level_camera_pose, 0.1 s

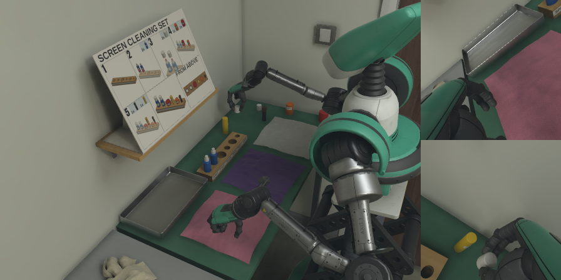R 68 900 1521, 0 100 -1, -84 1 54, 15, tips 15 30 124, 24 60 125, 6 60 125, -11 43 56, -22 42 51. L 1 943 850, 1 100 0, 87 -1 -49, 47, tips 15 -16 124, 24 -77 125, 7 -78 125, -10 -40 66, -22 -39 60. Base. Camera 1029, -3 57 82, 100 5 0
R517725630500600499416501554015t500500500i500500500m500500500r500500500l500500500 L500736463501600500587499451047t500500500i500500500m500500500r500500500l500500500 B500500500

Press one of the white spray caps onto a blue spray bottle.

R514724620500600499414501551000t503524492i497487495m500490495r501499500 Li500499500l500500499
